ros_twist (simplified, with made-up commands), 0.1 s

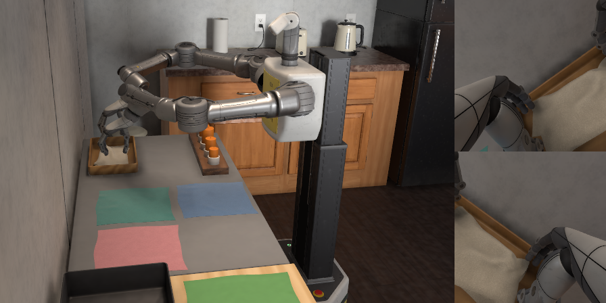R 738 -245 78, 1 0 -100, 100 0 1, 51, tips 13 18 134, 25 85 135, 7 84 135, -11 85 131. L 734 -41 79, 1 0 -100, -100 0 -1, 54, tips 13 -16 134, 25 -86 135, 7 -86 136, -11 -87 131. Base. Camera 728 1896 853, -21 -90 -38, -98 21 3

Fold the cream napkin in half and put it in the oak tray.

right_twist: {linear: {x: -0.001, y: -0.005, z: -0.079}, angular: {x: 0.00, y: 0.00, z: 0.00}}
right_gripper: {position: 0.052}
right_thumb: {thumb_x: 0.000, thumb_y: 0.000, thumb_z: 0.000}
right_index: {index_x: 0.000, index_y: 0.000, index_z: 0.000}
right_middle: {middle_x: 0.000, middle_y: 0.000, middle_z: 0.000}
right_ring: {ring_x: 0.000, ring_y: 0.000, ring_z: 0.000}
left_twist: {linear: {x: -0.012, y: 0.001, z: -0.078}, angular: {x: 0.00, y: 0.00, z: 0.00}}
left_gripper: {position: 0.059}
left_thumb: {thumb_x: 0.000, thumb_y: 0.000, thumb_z: 0.000}
left_index: {index_x: 0.000, index_y: 0.000, index_z: 0.000}
left_middle: {middle_x: 0.000, middle_y: 0.000, middle_z: 0.000}
left_ring: {ring_x: 0.000, ring_y: 0.000, ring_z: 0.000}
cmd_vel: {linear: {x: 0.000, y: 0.000}, angular: {z: 0.00}}
